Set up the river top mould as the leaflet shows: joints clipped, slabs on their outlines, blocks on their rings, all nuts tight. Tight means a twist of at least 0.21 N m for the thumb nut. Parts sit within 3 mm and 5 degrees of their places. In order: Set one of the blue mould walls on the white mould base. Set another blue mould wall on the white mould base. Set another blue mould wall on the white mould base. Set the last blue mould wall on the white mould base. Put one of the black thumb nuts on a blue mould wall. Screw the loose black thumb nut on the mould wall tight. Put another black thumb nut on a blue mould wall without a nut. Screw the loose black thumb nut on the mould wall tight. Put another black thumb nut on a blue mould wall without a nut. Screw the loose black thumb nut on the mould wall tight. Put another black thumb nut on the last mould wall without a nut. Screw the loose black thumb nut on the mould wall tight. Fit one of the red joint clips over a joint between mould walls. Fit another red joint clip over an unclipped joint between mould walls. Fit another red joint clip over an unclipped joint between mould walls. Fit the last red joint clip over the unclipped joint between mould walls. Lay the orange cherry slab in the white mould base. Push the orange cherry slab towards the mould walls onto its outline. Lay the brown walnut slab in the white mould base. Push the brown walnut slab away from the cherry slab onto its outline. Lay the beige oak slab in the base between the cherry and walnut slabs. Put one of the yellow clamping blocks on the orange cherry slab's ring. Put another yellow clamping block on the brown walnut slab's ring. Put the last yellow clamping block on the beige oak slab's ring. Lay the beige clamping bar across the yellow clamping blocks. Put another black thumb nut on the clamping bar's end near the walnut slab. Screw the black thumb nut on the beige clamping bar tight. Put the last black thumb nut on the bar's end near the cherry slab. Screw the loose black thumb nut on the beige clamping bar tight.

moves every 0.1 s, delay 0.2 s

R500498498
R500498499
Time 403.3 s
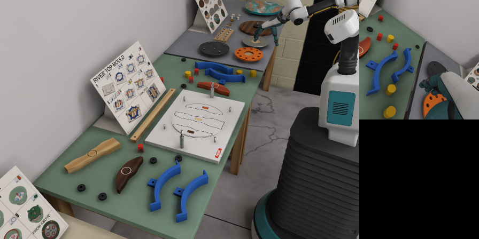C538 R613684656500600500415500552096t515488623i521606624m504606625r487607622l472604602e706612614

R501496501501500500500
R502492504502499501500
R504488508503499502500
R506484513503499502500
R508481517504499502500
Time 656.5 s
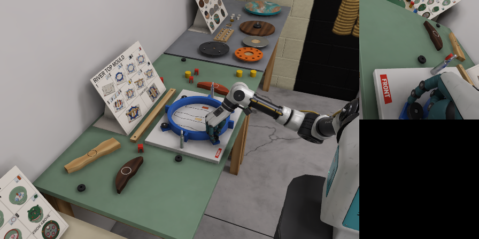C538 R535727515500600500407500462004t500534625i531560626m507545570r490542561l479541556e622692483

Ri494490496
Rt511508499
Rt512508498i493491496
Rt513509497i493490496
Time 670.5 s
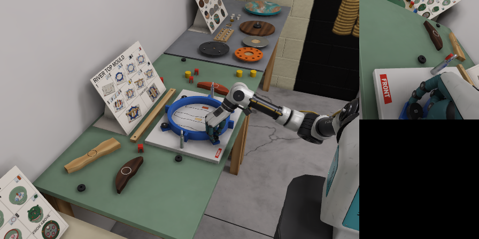C538 R535728515500600500407500462006t503532625i527561626m507545570r490542561l479541556e622692483

Rt512510497i493490496
Rt512512496i494489496
Rt511513496i496488496
hold
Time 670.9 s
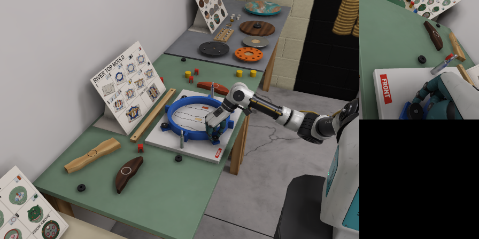C538 R535728515500600500407500462012t512527625i518565626m507545570r490542561l479541556e622692483

Rt503499500i498501500
Rt501496500i499504500
Rt499496500i500504500
Rt494498500i506502500
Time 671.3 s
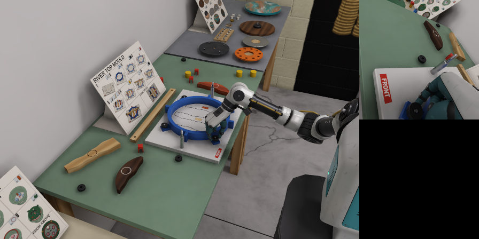C538 R535728515500600500407500462017t516525625i515568626m507545570r490542561l479541556e622692483

Rt488502500i512498500
Rt485506500i515494500
Rt488509499i511492499
Rt496510499i503492499
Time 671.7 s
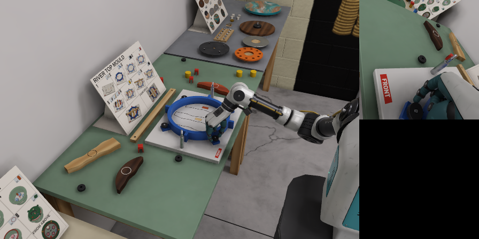C538 R535728515500600500407500462015t504525625i527567626m507545570r490542561l479541556e622692483

Rt505512499i496489498
Rt510513499i493487497
Rt511508500i494489497
Ri494490497
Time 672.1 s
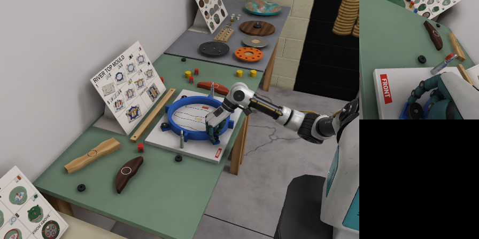C538 R535728515500600500407500462004t501534625i530560626m507545570r490542561l479541556e622692483

Rt511508499i494491497
Rt512508498i493491496
Rt513509497i493490496
Rt513510497i493490496
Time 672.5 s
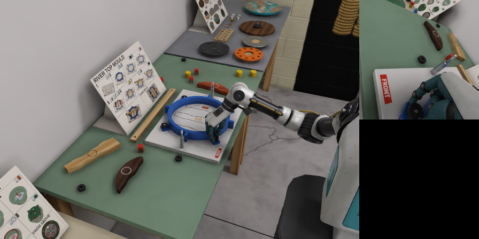C538 R535728515500600500407500462007t503532625i527562626m507545570r490542561l479541556e622692483

Rt513511497i494488496
Ri495488496
Rt510514496i496487496
Rt505500499i496500499
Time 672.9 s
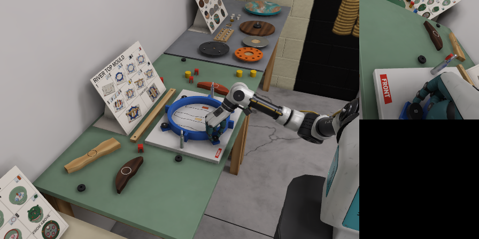C538 R535728515500600500407500462013t511527625i519565626m507545570r490542561l479541556e622692483

Rt503497499i498503499
Rt501496500i500504500
Rt498498500i504502500
Rt491500500i510499500
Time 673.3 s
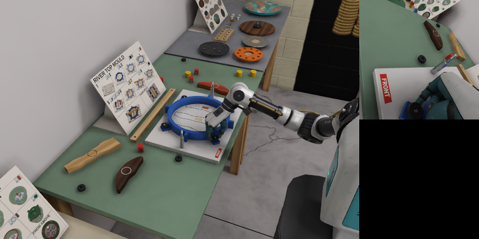C538 R535728515500600500407500462017t515525624i515569626m507545570r490542561l479541556e622692483

Rt486505500i514495500
Rt485507500i513493500
Rt493509500i507492500
Rt502511499i499490498
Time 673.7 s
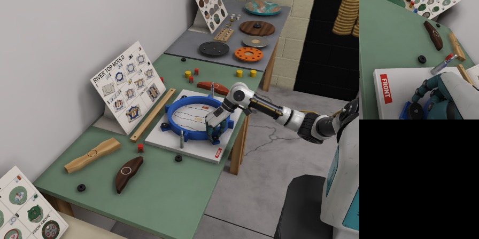C538 R535728515500600500407500462011t499528625i531564626m507545570r490542561l479541556e622692483

Rt509513499i494488497
Rt509512498i492487496
Rt511508499i493490497
hold
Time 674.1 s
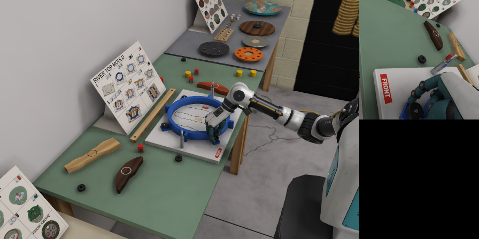C538 R535728515500600500407500462004t501534625i530561626m507545570r490542561l479541556e622692483

Rt512508499i493490496
Rt512509498i493490496
Rt512510497i493489496
Rt512511497i494488496
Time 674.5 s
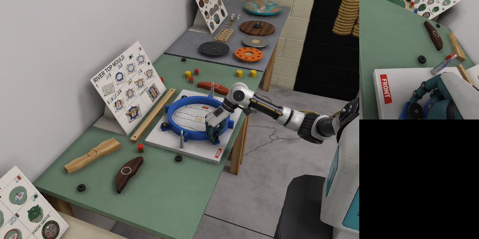C538 R535728515500600500407500462009t506530625i525563626m507545570r490542561l479541556e622692483

Rt511512496i495487496
Ri496487496
Rt507514496
Rt502498499i498502499
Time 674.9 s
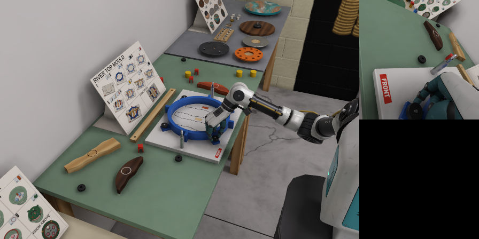C538 R535728515500600500407500462012t514528625i517565626m507545570r490542561l479541556e622692483

Rt500496500i499504500
Rt498496500i501504500
Rt493498500i507501500
Rt487502500i513497500
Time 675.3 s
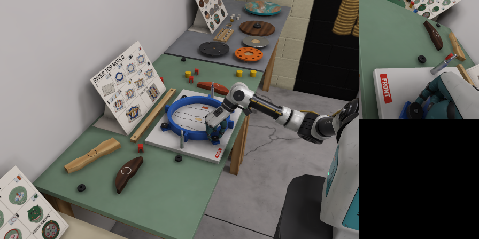C538 R535728515500600500407500462018t515524625i516569626m507545570r490542561l479541556e622692483

Rt484507500i514494500
R500499499t489508500i509492500
Rt499510500i502491499
Rt507512499i495488498
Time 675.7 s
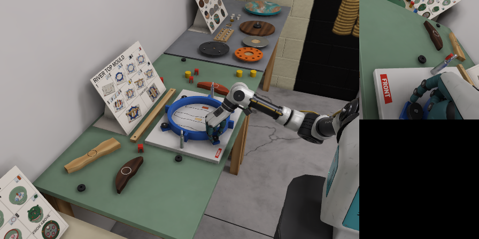C538 R535728515500600500407500462010t499529625i531564626m507545570r490542561l479541556e622692483

Rt510513498i493487496
Rt511508499i494490497
hold
Rt511507499i494491497
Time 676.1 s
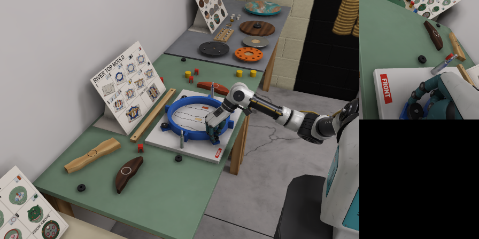C538 R535728515500600500407500462003t502534625i529560626m507545570r490542561l479541556e622692483

Rt511508498i493491496
Rt512509497i492491495
Rt512510497i493490496
Rt511511496i494489496
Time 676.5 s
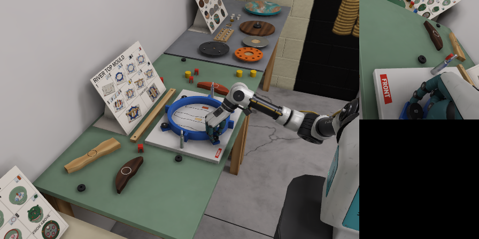C538 R535728515500600500407500462009t506530625i524563626m507545570r490542561l479541556e622692483

Rt510513496i495488496
hold
Rt503499500i498501500
Rt501496500i500504500
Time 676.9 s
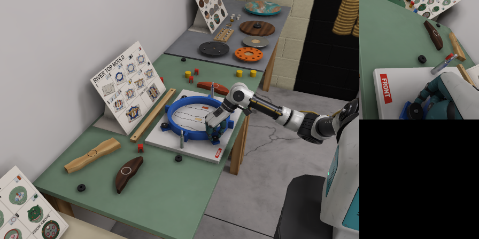C538 R535728515500600500407500462012t515528625i515565626m507545570r490542561l479541556e622692483

Rt500496500i500504500
Rt495498500i504502500
Rt489501500i510499500
Rt485505500i515495500
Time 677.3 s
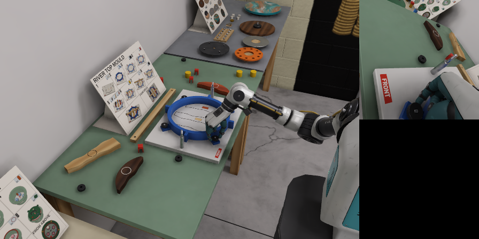C538 R535728515500600500407500462018t513524625i517569626m507545570r490542561l479541556e622692483

Rt487507500i513493500
Rt494509499i505492499
Rt503511499i497490498
Rt509513498i493487497
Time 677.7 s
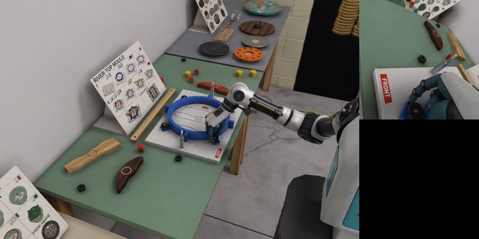C538 R535728515500600500407500462009t499530625i532562626m507545570r490542561l479541556e622692483

Rt511508500
Ri495490497
Rt511507499i494491497
Rt511508498i493491496
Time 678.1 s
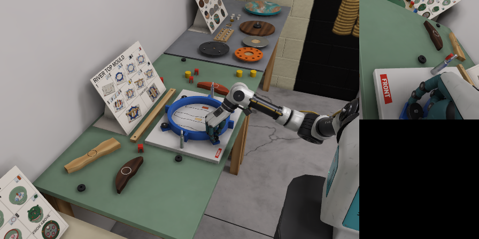C538 R535728515500600500407500462004t502533625i529560626m507545570r490542561l479541556e622692483

Rt512508497i492491496
Rt513509497i493490496
Rt513511497i494489496
Ri495488496
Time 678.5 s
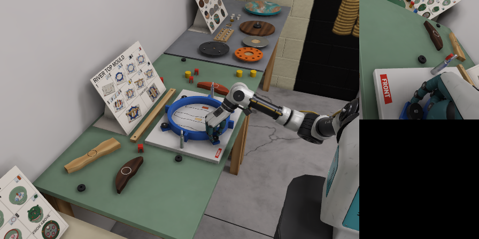C538 R535728515500600500407500462010t507529625i522564626m507545570r490542561l479541556e622692483

Rt510514496
Rt504500499i496500499
Rt502498499i498503499
Rt501496500i499504500
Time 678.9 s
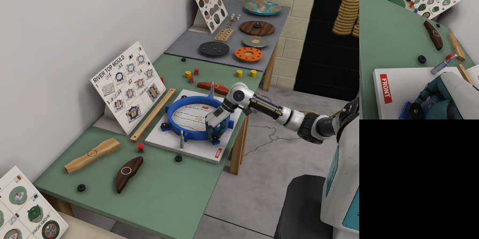C538 R535728515500600500407500462013t514527625i516566626m507545570r490542561l479541556e622692483

Rt498497500i502503500
Rt492499500i508500500
Rt486504500i513496500
Rt485507500i514493500
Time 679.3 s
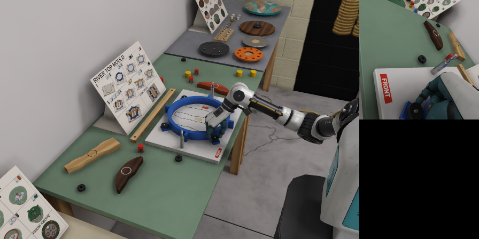C538 R535728515500600500407500462019t512523625i518569626m507545570r490542561l479541556e622692483

Rt491509500i509492500
Rt500510500i501491499
Rt508513499i495488498
Rt510513498i493487496
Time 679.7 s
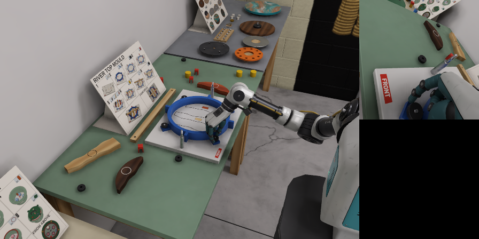C538 R535728515500600500407500462006t499532625i531561626m507545570r490542561l479541556e622692483

Rt511508499i494490497
Ri494491497
Rt511508498i493491496
Rt512508498i493491496
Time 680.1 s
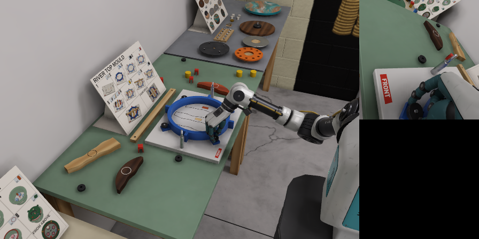C538 R535728515500600500407500462004t502533625i529560626m507545570r490542561l479541556e622692483

Rt513509497i493490496
Rt513510497i493489496
Rt512512497i494488496
Rt511513496i496488496
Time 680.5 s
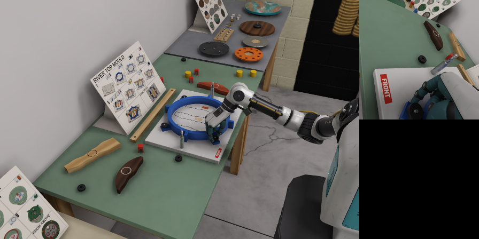C538 R535728515500600500407500462011t508528625i522564626m507545570r490542561l479541556e622692483

Ri498487496
Rt503500499i497501499
Rt502497500i499504500
Rt500497500
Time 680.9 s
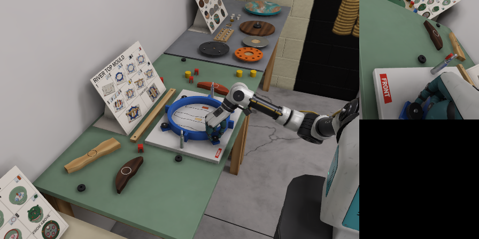C538 R535728515500600500407500462015t515526625i515567626m507545570r490542561l479541556e622692483

Rt495498500i506502500
Rt488502500i511498500
Rt485506500i515494500
Rt488508500i511492500
